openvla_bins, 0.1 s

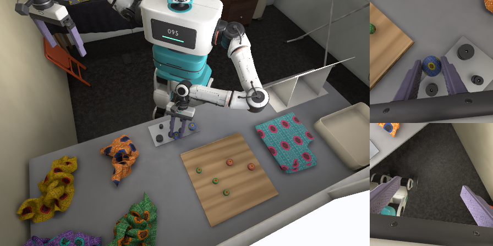R -465 -299 779, -5 52 85, -94 -31 14, 128. L -43 59 996, -16 81 57, -96 -27 12, 40. Base. Camera 954, 5 -52 -85

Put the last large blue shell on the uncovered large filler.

128 128 128 128 128 128 255 114 122 132 129 129 132 79 128 128 128
